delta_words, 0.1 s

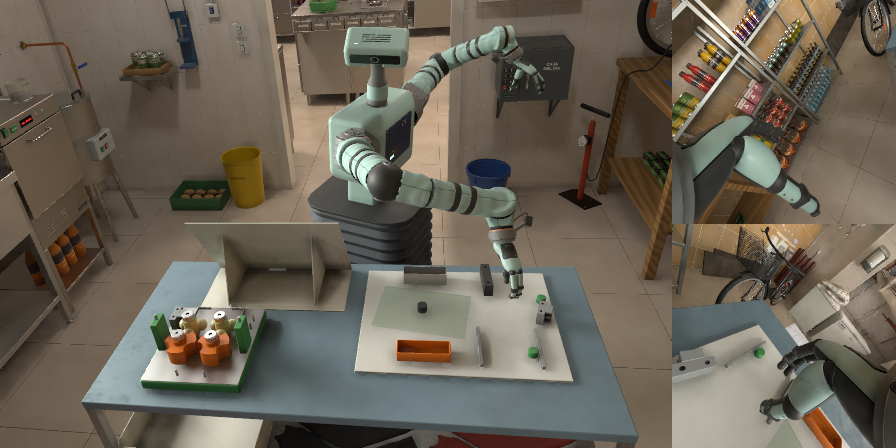R 354 870 1050, 0 100 0, 3 0 -100, 44, tips 13 11 104, 20 68 105, 6 68 105. L 612 674 1875, 0 100 0, -86 0 51, 81, tips 13 10 103, 18 -89 104, 3 -89 105. Base. Camera 1003, -5 53 85, 100 9 0

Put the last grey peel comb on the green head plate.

R right 14 down 3 away 2 tipaway 1 ccw 9 open 1t500500500i500500500m500499500 L right 0t500500500 B500500500
